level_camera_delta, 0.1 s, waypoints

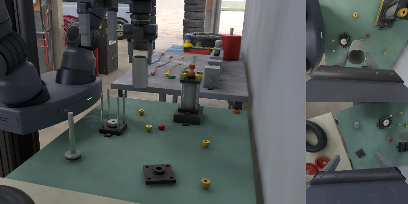R -130 102 772, 0 100 0, 39 0 92, 110. L -39 208 1046, 1 100 0, 99 -1 -17, 54. Base. Camera 473, 1 33 95, 100 -3 0

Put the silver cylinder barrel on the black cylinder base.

R500500500500500500500 L410500490501509500490 B500500500
